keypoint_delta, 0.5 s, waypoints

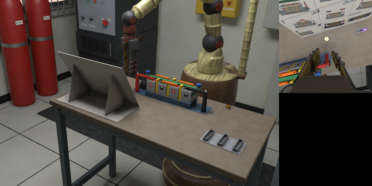R -44 556 1495, 0 100 1, -69 -1 72, 45. Base. Camera 713, 1 42 91, 100 -2 0

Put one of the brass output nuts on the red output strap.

R461590477517499526482500470 B500500500
